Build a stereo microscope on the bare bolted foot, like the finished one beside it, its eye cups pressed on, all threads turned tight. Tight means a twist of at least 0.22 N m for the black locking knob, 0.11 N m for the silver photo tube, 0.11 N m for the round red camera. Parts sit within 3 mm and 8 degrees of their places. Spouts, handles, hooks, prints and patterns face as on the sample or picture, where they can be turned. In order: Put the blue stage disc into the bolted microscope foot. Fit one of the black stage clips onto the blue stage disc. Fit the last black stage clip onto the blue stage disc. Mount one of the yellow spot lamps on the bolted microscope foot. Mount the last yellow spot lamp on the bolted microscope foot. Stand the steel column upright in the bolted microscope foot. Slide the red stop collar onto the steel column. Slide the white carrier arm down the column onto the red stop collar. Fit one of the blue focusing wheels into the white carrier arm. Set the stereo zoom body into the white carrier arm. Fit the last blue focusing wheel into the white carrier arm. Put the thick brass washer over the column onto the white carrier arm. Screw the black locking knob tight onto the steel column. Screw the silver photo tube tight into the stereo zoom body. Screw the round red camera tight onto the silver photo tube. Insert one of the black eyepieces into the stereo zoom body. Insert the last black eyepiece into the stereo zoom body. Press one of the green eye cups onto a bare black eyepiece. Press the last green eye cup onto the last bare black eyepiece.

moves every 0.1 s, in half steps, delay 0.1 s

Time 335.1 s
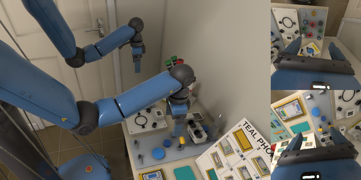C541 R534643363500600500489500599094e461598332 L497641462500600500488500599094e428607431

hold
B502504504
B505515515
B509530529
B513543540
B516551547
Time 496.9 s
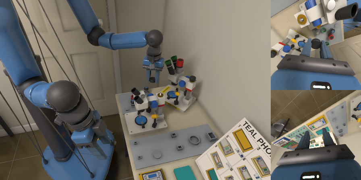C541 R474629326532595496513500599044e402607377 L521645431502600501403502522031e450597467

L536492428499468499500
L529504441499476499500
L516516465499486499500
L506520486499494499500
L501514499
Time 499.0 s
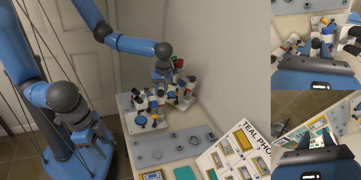C541 R474629326532595496513500599044e402607377 L528652418502600500400502507031e458591459

L500508503501608499500
L501508501503610500500
L501508501503610500500
L500508503501610499500
L500508503501610499500
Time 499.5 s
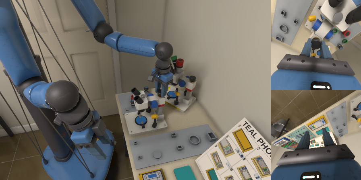C541 R474629326532595496513500599044e402607377 L528652418502600500445501583031e458591459

L500508503501610499500
L499508501501610499500
L500508500503610500500
L500508500503612500500
L500508503501612499500
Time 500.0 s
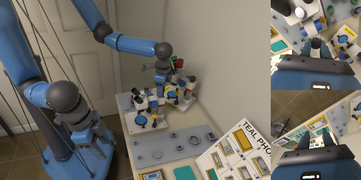C541 R474629326532595496513500599044e402607377 L528652418502600500553499585031e458591459

L500508503501610499500
L500508503503610500500
L500508503503610500500
L500508503501610499500
L500506503503610500500
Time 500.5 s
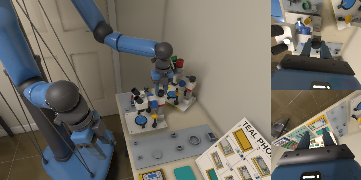C541 R474629326532595496513500599044e402607377 L528652418502600499600498497031e458591460

L500506503503610500500
L500506503501610499500
L500506503501610499500
L501506501503610500500
L501506501503610500500
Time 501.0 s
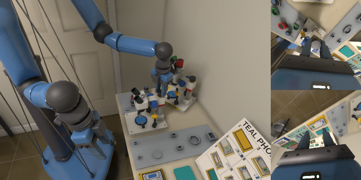C541 R474629326532595496513500599044e402607377 L528652418502600499548498412031e458591459

L500506503501610499500
L500506503501604499500
L501506501501564499500
L501506501500524500500
hold
